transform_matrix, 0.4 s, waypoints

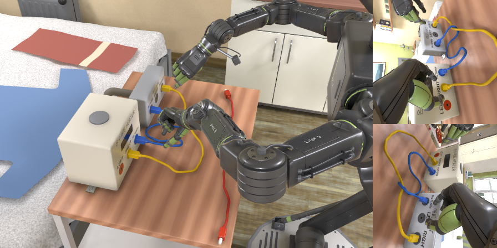R 579 -135 992, 51 -16 -84, 29 96 0, 22, tips 15 21 124, 15 72 125, 6 43 74, -10 40 66, -21 39 60. L 550 148 990, 53 21 -82, -40 92 -2, 22, tips 15 -21 124, 16 -73 125, 7 -43 74, -10 -40 66, -22 -39 59. Base. Camera 282 970 1809, 18 -73 -66, -97 -25 0
right matrix: -0.808 0.292 0.511 0.579 0.246 0.956 -0.157 -0.135 -0.535 -0.001 -0.845 0.992; gripper: 0.022; thumb: 0.015 0.021 0.124; index: 0.015 0.072 0.125; middle: 0.006 0.043 0.074; ring: -0.010 0.040 0.066; little: -0.021 0.039 0.060
left matrix: -0.749 -0.399 0.529 0.550 -0.337 0.917 0.215 0.148 -0.571 -0.018 -0.821 0.990; gripper: 0.022; thumb: 0.015 -0.021 0.124; index: 0.016 -0.073 0.125; middle: 0.007 -0.043 0.074; ring: -0.010 -0.040 0.066; little: -0.022 -0.039 0.059
base: 0.000 0.000 0.000

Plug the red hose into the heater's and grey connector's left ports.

right matrix: -0.681 0.588 0.437 0.516 0.491 0.809 -0.324 -0.198 -0.544 -0.006 -0.839 0.971; thumb: 0.015 0.021 0.125
left matrix: -0.534 -0.755 0.381 0.467 -0.630 0.655 0.416 0.216 -0.564 -0.018 -0.826 0.970; index: 0.016 -0.072 0.125; middle: 0.007 -0.044 0.074; ring: -0.010 -0.041 0.065; little: -0.021 -0.039 0.060
